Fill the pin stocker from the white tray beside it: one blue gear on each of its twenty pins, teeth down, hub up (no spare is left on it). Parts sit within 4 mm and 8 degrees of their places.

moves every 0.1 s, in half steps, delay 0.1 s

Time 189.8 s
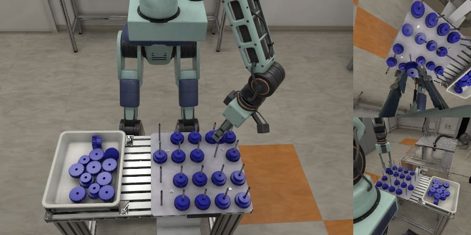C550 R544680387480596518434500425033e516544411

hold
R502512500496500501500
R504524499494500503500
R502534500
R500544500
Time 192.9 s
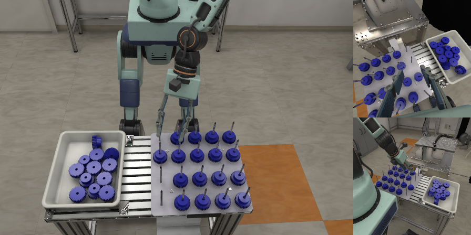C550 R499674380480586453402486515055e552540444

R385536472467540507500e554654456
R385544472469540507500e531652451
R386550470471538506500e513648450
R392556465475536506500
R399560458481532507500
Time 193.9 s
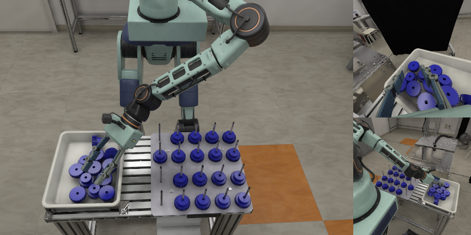C550 R444699358443557441428500569055e552605416

R482522490e482516488
R496510499e493504495
R498506502e498502498
Re500502500
hold
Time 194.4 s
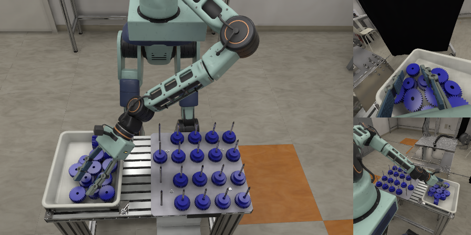C550 R439703354442557442429499570055e548610413

R498504500
R491510493
R482520485
R479522481
R484518484
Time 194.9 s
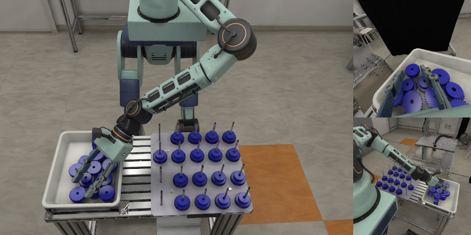C550 R436707352442558442429498570055e544613411

R491510491
R497504496
hold
R500500500500500500484
hold
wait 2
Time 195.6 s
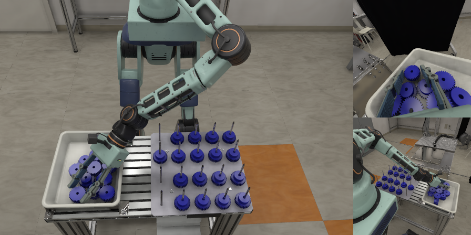C550 R434708350442558442429498570055e543614410

hold
hold
hold
hold
hold
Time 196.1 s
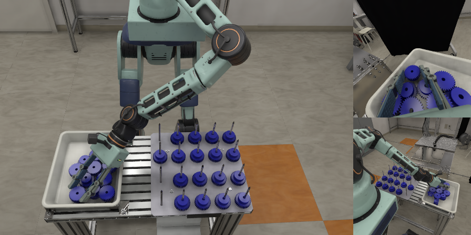C550 R434708350442558442429498570049e543614410

hold
R500470498510494497500
R500438498523490493500
R502420500533486489500
R508414501537484491500e431316474
R517420504541484492500e421318496
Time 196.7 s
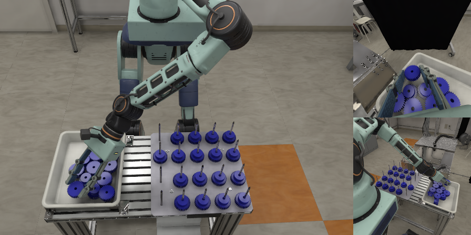C550 R435695350450570449423490563048e532581402

R525430506546482495500e399320513
R535446507546480497500
R543464506544478498500
R549482505546476495500e336410524
R557498504547474491500
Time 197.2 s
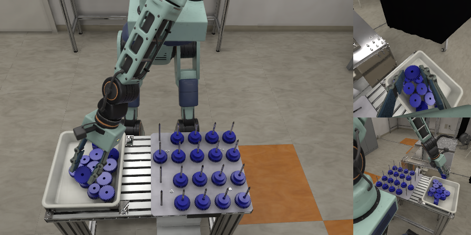C550 R444683352459587472414473543048e507548406

R570520510550476483500
R577538513553476476500
R579548513558478471500
R579552513562478469500
R579552513560480469500
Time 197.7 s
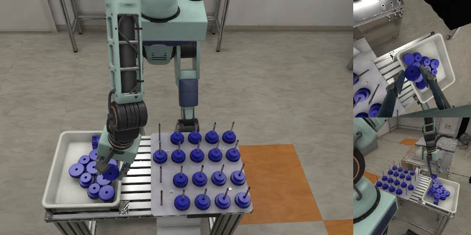C550 R465690355478596515403477505048e474559400

R575552513557482473500
R567552512547484479500
R548556511534488487500
R530550510519492493500
R513532506
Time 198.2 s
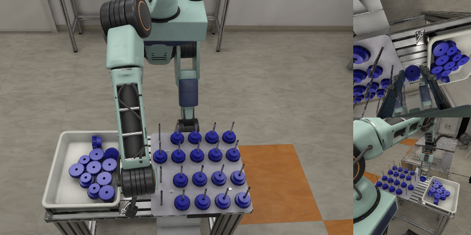C550 R481704358491584554401499485048e480596391

R502514500500500500500
R500504498
hold
hold
hold
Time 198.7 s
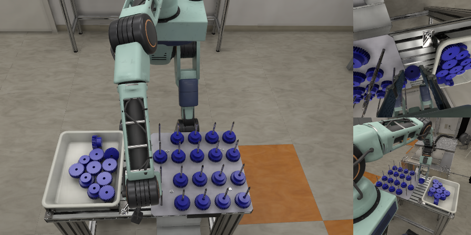C550 R482707358491583555401499485048e480598391

R500510502
R500518502502498500500
R500516502
R500510500500500500512
hold
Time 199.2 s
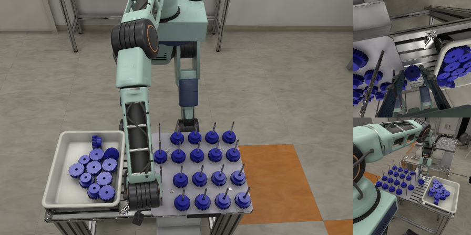C550 R482709358491583555401500484049e481601391

R500502500500500500500
hold
R500500500
hold
hold
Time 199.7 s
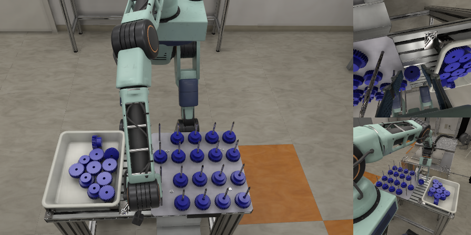C550 R482710358491583555401500484061e481601391

hold
R498500502488500498500
R499498506473500496500
R497494510463500495500
R498496512457500494500
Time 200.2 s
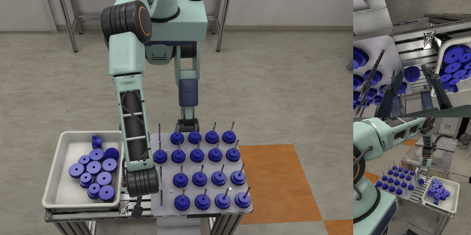C550 R482710359492590544401499484061e477590392

R498496512452500493500
R498496514448500491500
R498498516446500490500
R501500518448500489500
R505502518450500489500
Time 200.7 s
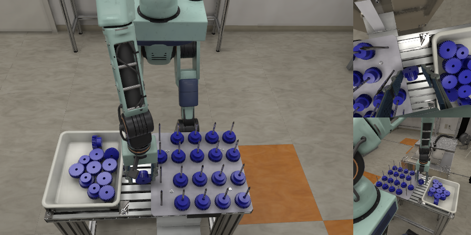C550 R481709363500600497401499484061e472560400

R504504516450500489500e596486494
R502502512448500491500e588520483
R498502512446500492500
R494504511445500494500
R496506511445500494500
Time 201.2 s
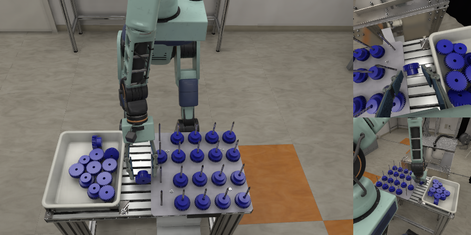C550 R481710368509584447401501484061e491564396

R497508510447500494500
R499508508452500493500
R501506506465500493500
R501504504479500497500
hold
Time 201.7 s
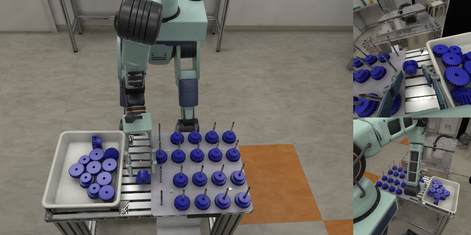C550 R481711370513559420401500484061e484589391

R502502500498500498500
R502502500
hold
hold
R502500498
R505500495500500500463
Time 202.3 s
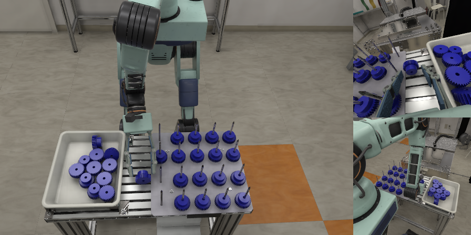C550 R481711370513558420401501484061e484590391

R503500495
R502500498
hold
hold
hold
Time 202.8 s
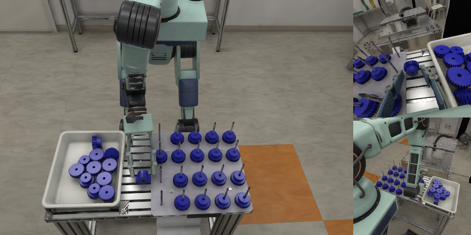C550 R481711370513558420401501484048e484590391

hold
hold
hold
hold
R500500500500500500510
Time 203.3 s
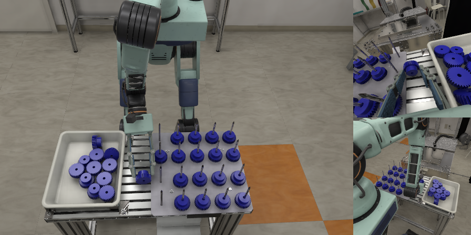C550 R481711370513558420401501484047e484590391

hold
hold
hold
R499496506
R498490514
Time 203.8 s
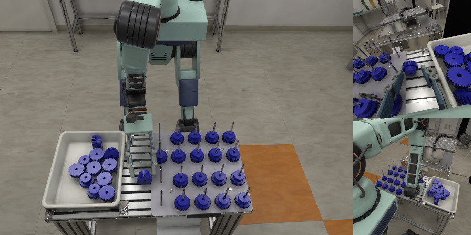C550 R481711370513558420401501484057e484590391

R497484521
R495482523
R495486521
R498492512
R499496506
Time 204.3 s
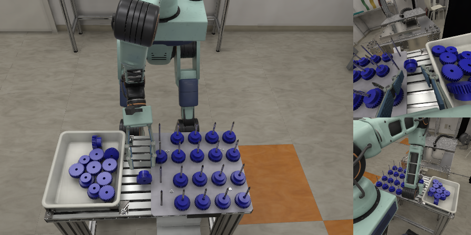C550 R481707375513558420401501484057e483588391

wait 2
R500500500
hold
R502498498504500499500
R503496492514500500500e519456503
R504492487524502498500e527424508
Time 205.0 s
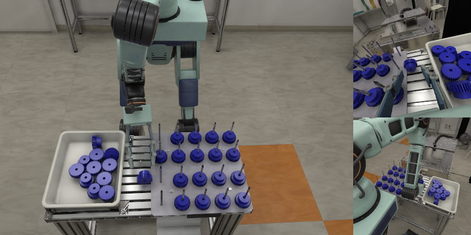C550 R481707375513559420401501484057e483587391

R506490483534502499500
R505488481536500499500
R504488483532500499500
R501492490524502500500
R499496494514502500500
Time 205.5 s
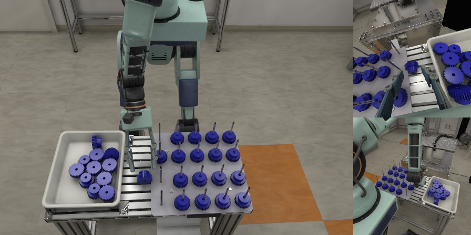C550 R482704371513578439401506486057e489564396

R500498498506500499500
hold
hold
hold
R503514490
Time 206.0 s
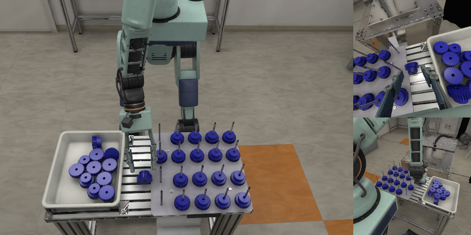C550 R482703370513582445401507487057e489560398

R505526481
R505530481
R504524483
hold
R500504498
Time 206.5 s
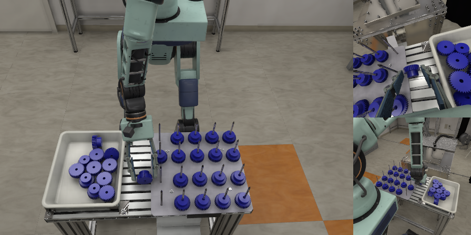C550 R483709366513582445401507487057e489565396

hold
R500500500500500500482
hold
hold
hold
